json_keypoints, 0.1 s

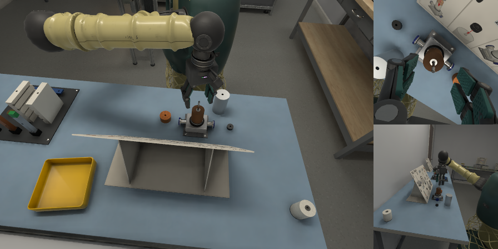R 577 -242 1029, -1 -1 -100, -2 -100 1, 68. Base. Camera 969 -421 1504, -52 19 -83, 31 95 3
{"arm": {"points": [578.4, -240.8, 1148.6, 578.4, -197.4, 1028.3, 576.4, -285.8, 1028.9]}, "base": [0.0, 0.0, 0.000]}

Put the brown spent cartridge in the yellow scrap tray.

{"arm": {"points": [581.0, -236.1, 1111.8, 581.5, -192.3, 991.7, 579.6, -280.2, 991.9]}}
